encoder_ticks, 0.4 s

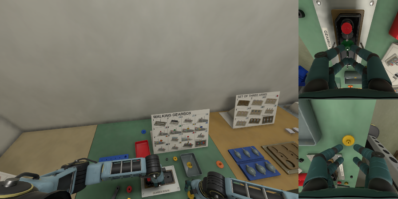R joints 50 61 -109 118 -132 48 53, 248 -188 51, -6 19 -98, -95 -32 0, 23, tips 18 -20 131, 19 20 131, -19 20 131, -19 -20 131. L joints 21 22 -74 103 -154 77 91, 288 -10 61, 5 -18 -98, 95 32 -1, 12, tips 18 12 131, 19 -16 132, -19 -6 130, -19 6 130. Torso joints 831. Base. Camera 135 15 780, 74 15 -65, 20 -98 0
2617,2737,807,3389,547,2592,2652,23,18,-20,131,19,20,131,-19,20,131,-19,-20,131,2281,2299,1210,3220,295,2925,3081,12,18,12,131,19,-16,132,-19,-6,130,-19,6,130,831,0,0,2048

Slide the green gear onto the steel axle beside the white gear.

2617,2737,807,3388,547,2592,2652,23,18,-20,131,19,20,131,-19,20,132,-19,-20,132,2276,2293,1205,3193,289,2902,3075,0,19,2,127,19,0,125,-19,4,125,-19,-4,125,831,0,0,2048
